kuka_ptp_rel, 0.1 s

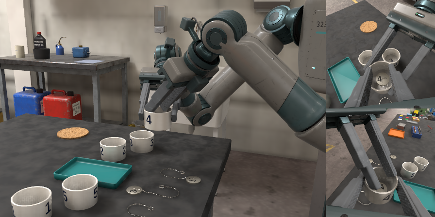R joints 30 25 -12 118 -121 76 -13, 668 -126 139, 57 68 -46, 77 -64 0, 68. L joints 57 3 -35 90 -117 91 -22, 667 -130 158, 12 -70 -70, -99 -17 0, 37. Torso joints 694. Camera 1071 500 360, -53 -80 -27, -83 55 1

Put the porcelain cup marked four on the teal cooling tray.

R: GRIP(59.1)
L: PTP_REL {A1 0.43, A2 0.04, A3 0.15, A4 0.10, A5 0.30, A6 0.37, A7 0.32}
L: GRIP(37.8)
